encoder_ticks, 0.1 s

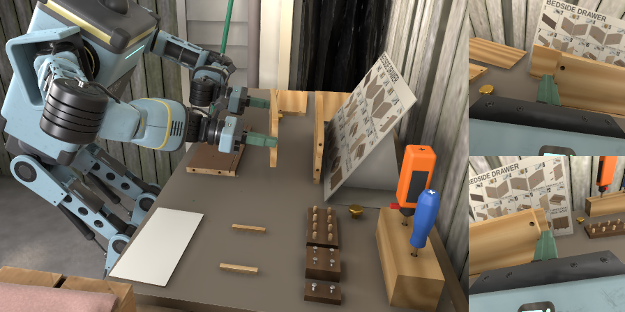R joints 129 63 -123 127 -15 -64 -69, 596 -294 139, 99 0 -16, 0 -100 0, 0. L joints 99 8 -89 104 -14 -97 -92, 586 -36 138, 99 2 -16, 2 -100 1, 0. Torso joints 341. Base. Camera 597 -1163 551, -9 88 -46, 99 10 0
3512,2768,650,3492,1877,1321,1267,0,3172,2137,1037,3236,1894,940,1000,0,341,0,0,2048

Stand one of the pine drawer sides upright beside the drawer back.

3513,2767,651,3496,1875,1326,1268,0,3173,2135,1036,3238,1893,948,1000,0,341,2,-5,2034
